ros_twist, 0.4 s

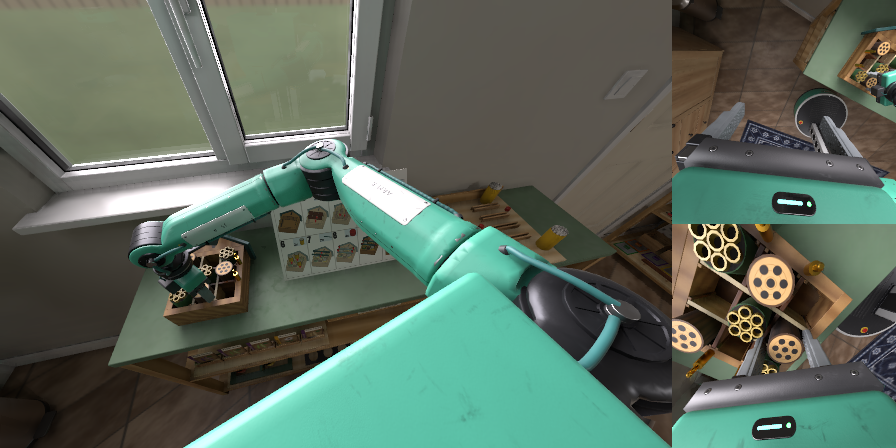R 527 150 93, 0 -1 -100, -88 -48 0, 53. L 492 507 442, 0 0 -100, 0 -100 0, 110. Base. Head -28 48. Camera 125 -34 656, 59 -32 -74, -48 -88 0

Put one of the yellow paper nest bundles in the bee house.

right_twist: {linear: {x: -0.004, y: -0.012, z: 0.071}, angular: {x: 0.00, y: 0.00, z: 0.00}}
right_gripper: {position: 0.053}
left_twist: {linear: {x: 0.000, y: 0.000, z: 0.000}, angular: {x: 0.00, y: 0.00, z: 0.00}}
left_gripper: {position: 0.110}
cmd_vel: {linear: {x: 0.000, y: 0.000}, angular: {z: 0.000}}
head: {pan: 0.00, tilt: 0.00}
